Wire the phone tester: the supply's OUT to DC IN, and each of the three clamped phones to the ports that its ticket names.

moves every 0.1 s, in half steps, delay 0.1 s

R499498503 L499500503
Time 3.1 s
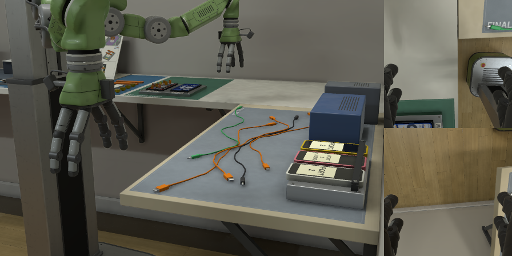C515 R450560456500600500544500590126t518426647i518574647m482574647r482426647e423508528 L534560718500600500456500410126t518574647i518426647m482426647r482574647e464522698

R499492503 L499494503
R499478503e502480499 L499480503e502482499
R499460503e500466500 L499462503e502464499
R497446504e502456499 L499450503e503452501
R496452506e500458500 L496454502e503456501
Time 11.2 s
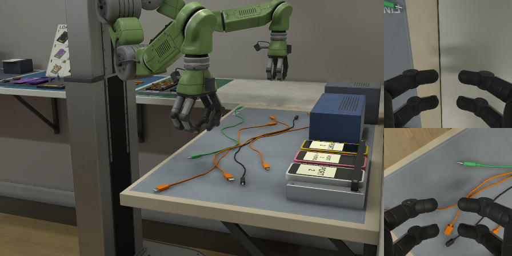C515 R506571530500600500575500566022t518481631i518519631m482519631r482481631e463537589 L582571700500600500540500592022t518519631i518481631m482481631r482519631e505511698

B544527506
B536523505
B528517504
L493496499 B517511502
hold
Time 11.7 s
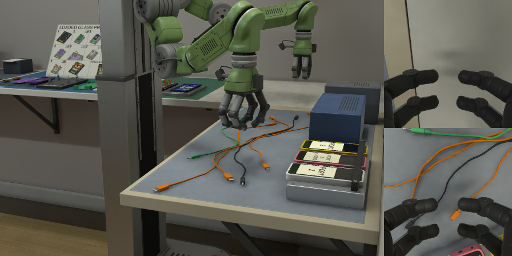C515 R529571535500600499574501568022t518481631i518519631m482519631r482481631e484537592 L603572706500600500538500592022t518519631i518481631m482481631r482519631e524511702

hold
hold
hold
hold
hold
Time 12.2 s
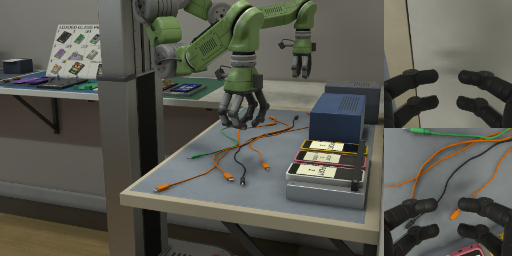C515 R527571534501600500574500568022t518481631i518519631m482519631r482481631e484537592 L601571705500600500538500592022t518519631i518481631m482481631r482519631e524511702

hold
hold
hold
hold
hold
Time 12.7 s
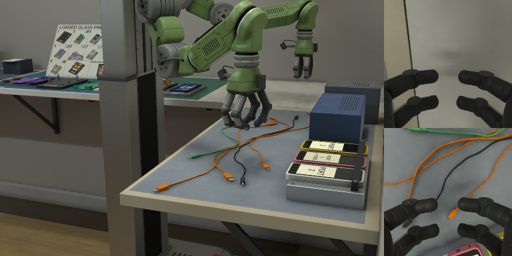C515 R527571534500600500574500568022t518481631i518519631m482519631r482481631e485537592 L601571705500600500538500592022t518519631i518481631m482481631r482519631e524511702

E495508
E483531
E468558
E458575
E461571
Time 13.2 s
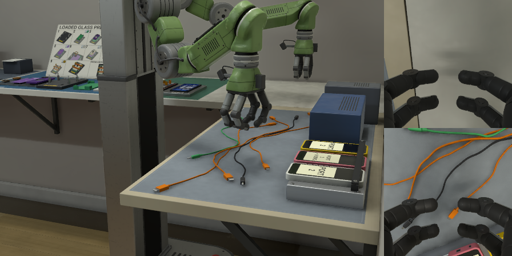C515 R528571534500600500574500568022t518481631i518519631m482519631r482481631e485537592 L602571705500600500538500592022t518519631i518481631m482481631r482519631e524511702

hold
hold
hold
hold
hold
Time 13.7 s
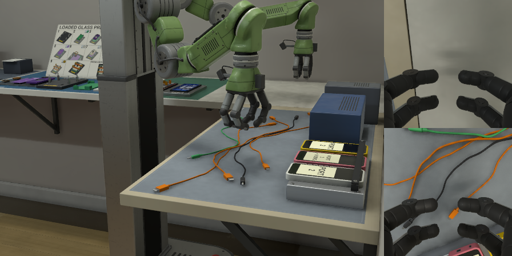C515 R528571534500600500574500568022t518481631i518519631m482519631r482481631e485537592 L602571705500600500538500592022t518519631i518481631m482481631r482519631e524511702

hold
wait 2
Le503516501
Le503528501
Le504532499
R501502502500504500500e500498500 L496500501e500528500
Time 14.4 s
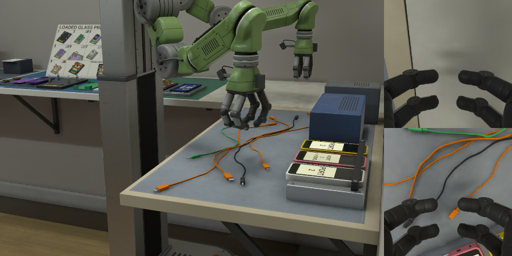C515 R528571534500600500574500567022t518481631i518519631m482519631r482481631e485537592 L602571705500600500538500592022t518519631i518481631m482481631r482519631e525516702

R507510500500514500500e500496500 L481506501e486520500
R515522497500530500500 L462512502
R524536493500546500500 L446518503
R530546491500556500500 L441520502500498500500
R533548492499560498500 L450518501
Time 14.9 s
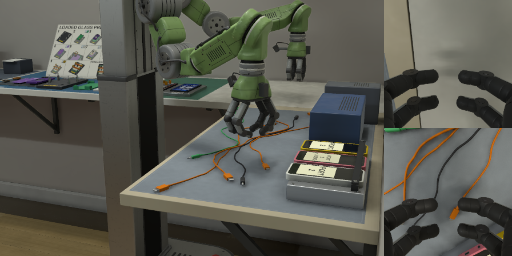C515 R533578533499600500590500543022t518481631i518519631m482519631r482481631e487537591 L592574705500600500538500593022t518519631i518481631m482481631r482519631e515519702

R532544493499558498500 L464512500
R525534495499546498500 L479506502
R517524496499532498500
R507510500499516498500
R501502502
